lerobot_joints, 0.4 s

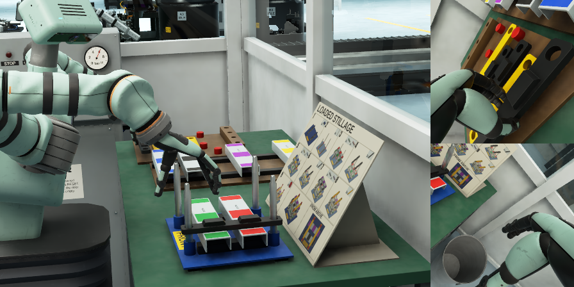R joints 77 147 -66 131 132 -55 22, 335 -444 245, -1 0 -100, 100 0 -1, 81, tips 13 -10 103, 18 89 104, 3 90 105. L joints 94 127 -124 91 144 -24 -47, 324 681 47, 0 17 -99, -100 -2 0, 25, tips 13 -21 104, 18 -58 105, 3 -59 105. Torso joints 190. Base. Camera 197 -1641 648, 15 95 -26, 99 -17 -3
{"right_j1.pos": 77.4, "right_j2.pos": 146.7, "right_j3.pos": -65.6, "right_j4.pos": 130.6, "right_j5.pos": 132.2, "right_j6.pos": -54.7, "right_j7.pos": 21.5, "right_grip.pos": 100, "right_thumb_x.pos": 12.6, "right_thumb_y.pos": -10.4, "right_thumb_z.pos": 103.3, "right_index_x.pos": 17.8, "right_index_y.pos": 89.0, "right_index_z.pos": 104.3, "right_middle_x.pos": 3.4, "right_middle_y.pos": 89.6, "right_middle_z.pos": 105.3, "left_j1.pos": 94.1, "left_j2.pos": 127.1, "left_j3.pos": -124.5, "left_j4.pos": 91.2, "left_j5.pos": 143.9, "left_j6.pos": -23.9, "left_j7.pos": -46.6, "left_grip.pos": 31, "left_thumb_x.pos": 12.6, "left_thumb_y.pos": -21.1, "left_thumb_z.pos": 104.3, "left_index_x.pos": 17.9, "left_index_y.pos": -58.3, "left_index_z.pos": 105.1, "left_middle_x.pos": 3.5, "left_middle_y.pos": -58.8, "left_middle_z.pos": 105.3, "t1.pos": 190.4, "forward.pos": 0.0, "left.pos": 0.0, "turn_left.pos": 0.0}

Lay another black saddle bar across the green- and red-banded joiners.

{"right_j1.pos": 77.3, "right_j2.pos": 146.6, "right_j3.pos": -65.6, "right_j4.pos": 130.6, "right_j5.pos": 132.1, "right_j6.pos": -54.7, "right_j7.pos": 21.5, "right_grip.pos": 100, "right_thumb_x.pos": 12.6, "right_thumb_y.pos": -10.3, "right_thumb_z.pos": 103.3, "right_index_x.pos": 17.8, "right_index_y.pos": 89.0, "right_index_z.pos": 104.3, "right_middle_x.pos": 3.4, "right_middle_y.pos": 89.6, "right_middle_z.pos": 105.3, "left_j1.pos": 82.8, "left_j2.pos": 131.4, "left_j3.pos": -104.1, "left_j4.pos": 104.0, "left_j5.pos": 132.2, "left_j6.pos": -29.6, "left_j7.pos": -31.6, "left_grip.pos": 13, "left_thumb_x.pos": 13.8, "left_thumb_y.pos": -38.2, "left_thumb_z.pos": 99.1, "left_index_x.pos": 17.6, "left_index_y.pos": -46.6, "left_index_z.pos": 102.2, "left_middle_x.pos": 3.7, "left_middle_y.pos": -52.0, "left_middle_z.pos": 103.1, "t1.pos": 190.4, "forward.pos": 0.0, "left.pos": 0.1, "turn_left.pos": 0.0}
